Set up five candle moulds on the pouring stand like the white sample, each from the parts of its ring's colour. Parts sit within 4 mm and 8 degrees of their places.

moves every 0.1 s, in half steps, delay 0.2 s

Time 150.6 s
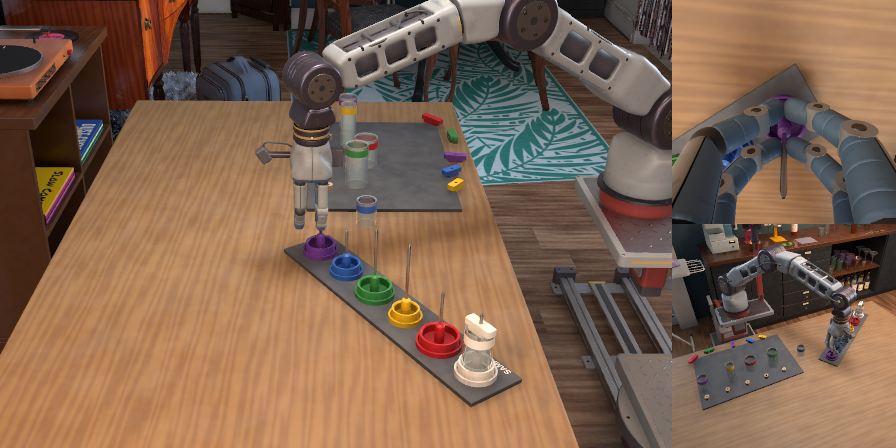C529 R494674570499600501493499600000t518494646i518507646m482508646r482491646e580593608

Rt500469501i500534501m500532500r500469500
R500498500t500476499
R500494500m500513499r500487499
R500482500
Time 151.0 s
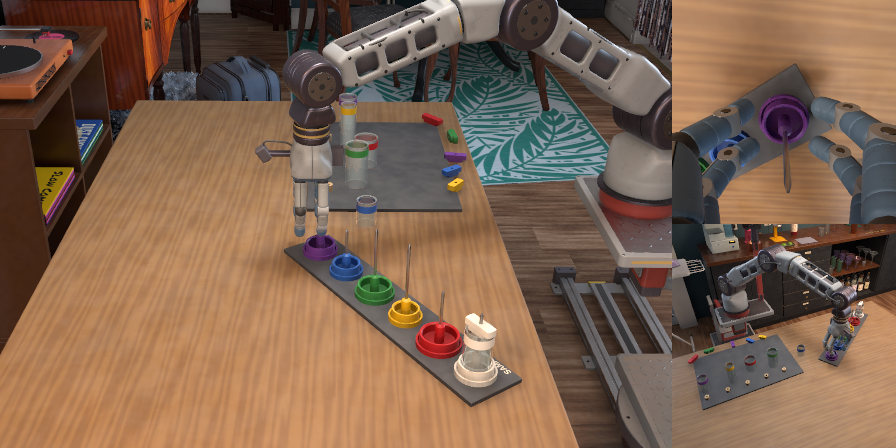C529 R494674570499600501493499600053t518465648i518534647m482534647r482466647e580593608

R500466500
R502440501
R504422508
R511428534
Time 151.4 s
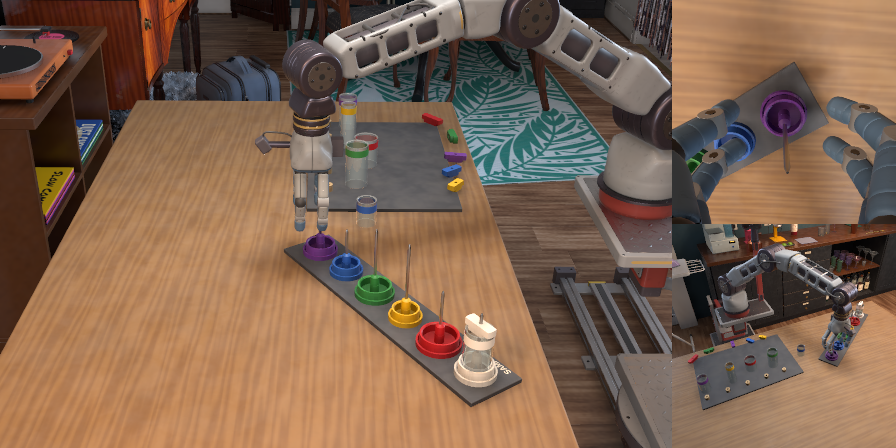C529 R494666570499600501493499600069t518457647i518542647m482542647r482458646e581591608

R517446562
R525466584
R529482595
R531494599
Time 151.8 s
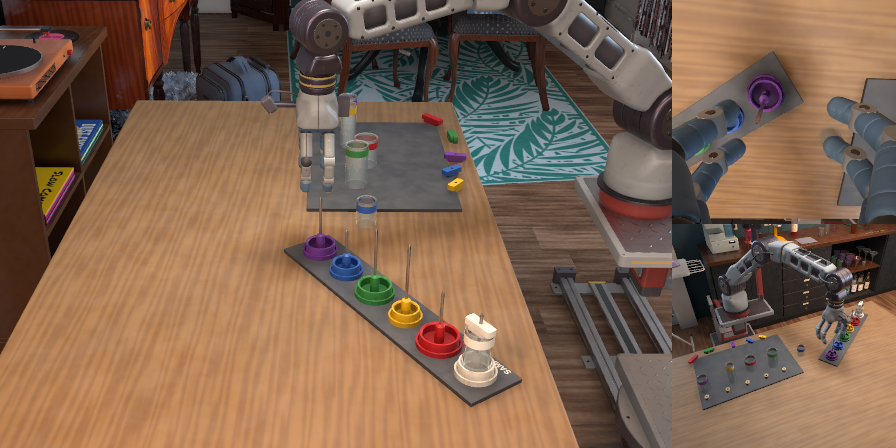C529 R498654582499600501493499600069t518457647i518542647m482542647r482458646e586581616

R531500599
R531504599
R531508599
R531512599500500497500
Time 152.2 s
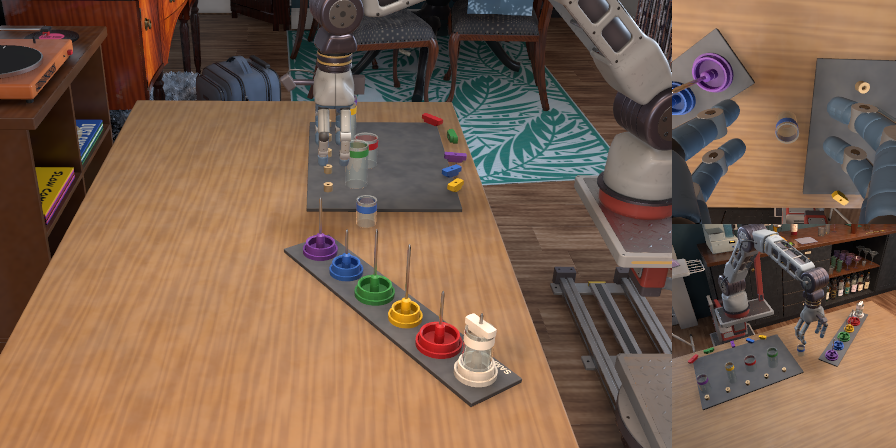C529 R504653601499600501493499600069t518457647i518542647m482542647r482458646e593572624

R531512599
R530516598
R529518592
R525522578
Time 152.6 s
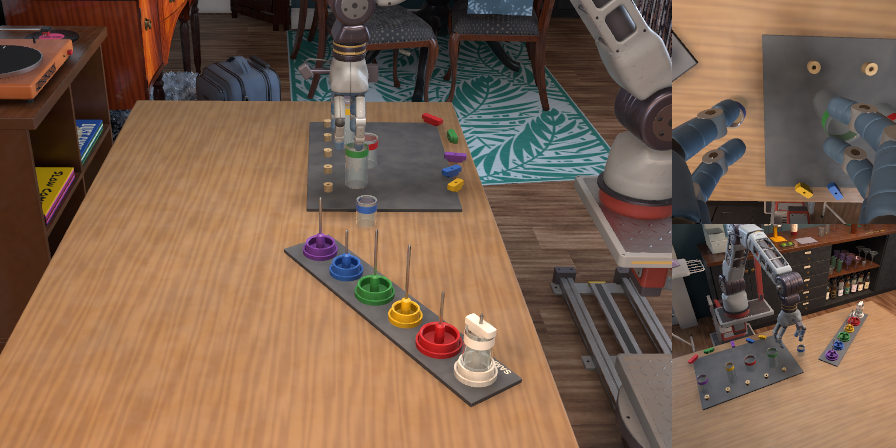C529 R512656625500600500493500600069t518457647i518542647m482542647r482458646e601563637

R518524561
R509524533
R503520510
R500514500
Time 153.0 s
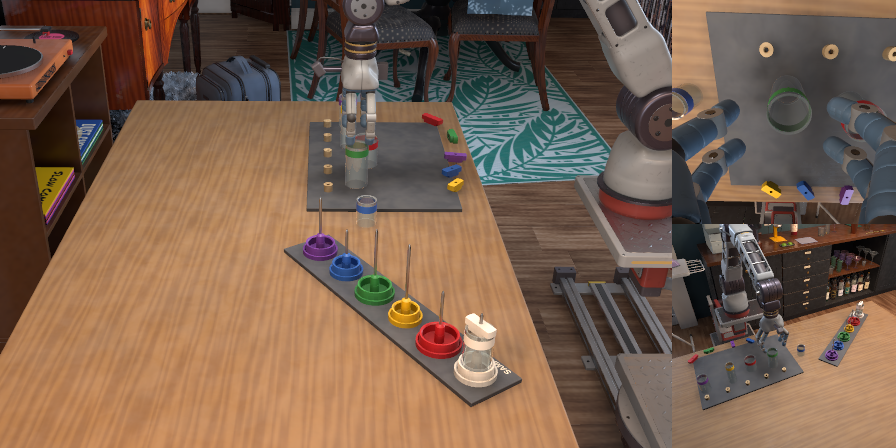C529 R516660638500600500493500600069t518457647i518542647m482542647r482458646e603561641

hold
hold
hold
R498516499t500504500i500497500m500497500r500504500
R498532499t500507500i500493500m500493500r500507500
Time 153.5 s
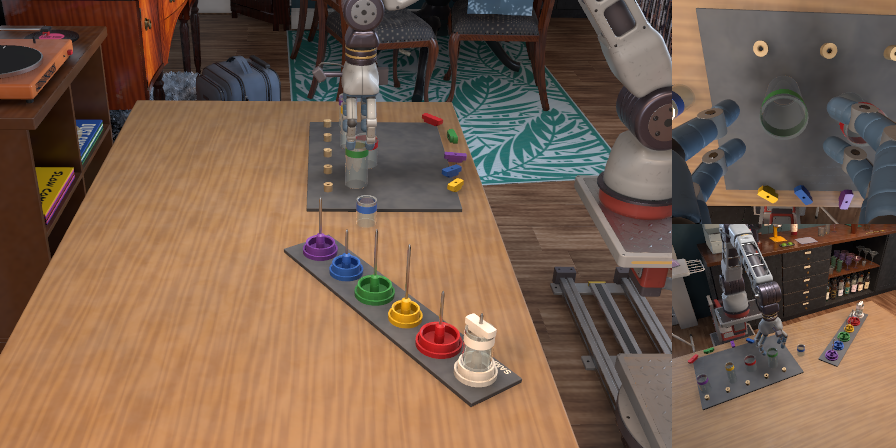C529 R516663638500600501493499600069t518457647i518542647m482542647r482458646e603562642

R498536499t500510500i500490500m500490500r500510500
R500526500t500511500i500489500m500488500r500511500
R500516500t500511500i500488500m500488500r500512500
Rt500511500i500488500m500488500r500512500
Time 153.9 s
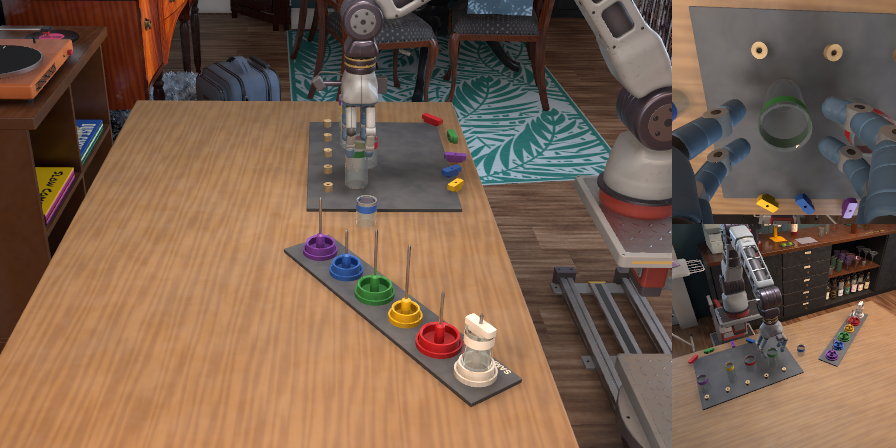C529 R515668638500600501493499600057t518464647i518537647m482536647r482463646e601563642

Rt500504499i500494499m500495499r500505499
Rt500501500i500499500m500499500r500500501
Rt500502500i500498500m500498500r500501500
Rt500502500i500497500m500497500r500502500
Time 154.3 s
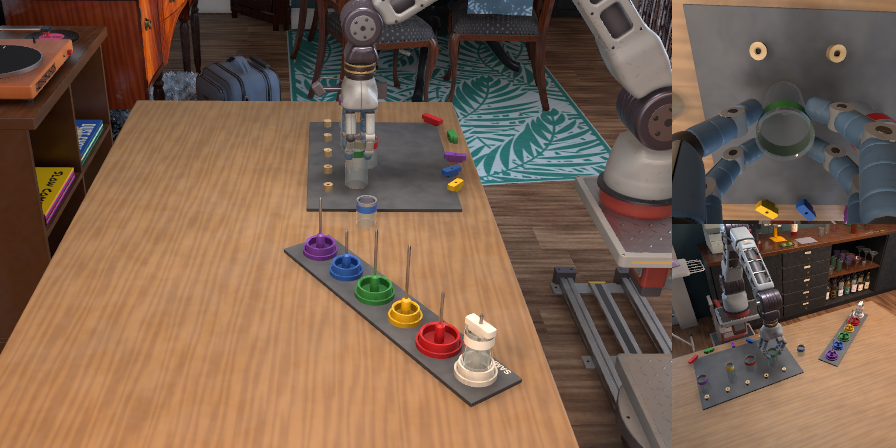C529 R515670638500600501493499600032t518476647i518524647m482524647r482476646e600564642

Rt500506499i500491498m500491498r500509498
Rt500508497i500488496m500488496r500512496
R500498500r500511497
R500484500t500505498i500493498m500493498r500507498
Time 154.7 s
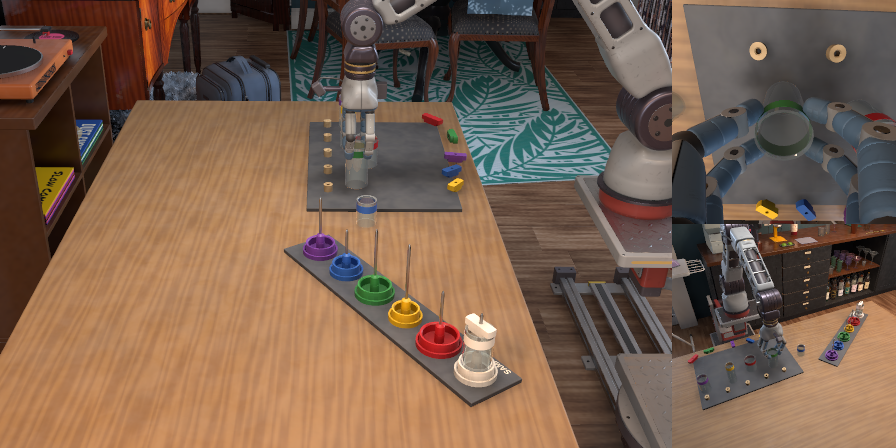C529 R515670638500600501493499600029t518477647i518522647m482522647r482477646e600564642

R501468493i500493498
R502456466
R503450436
R506448415
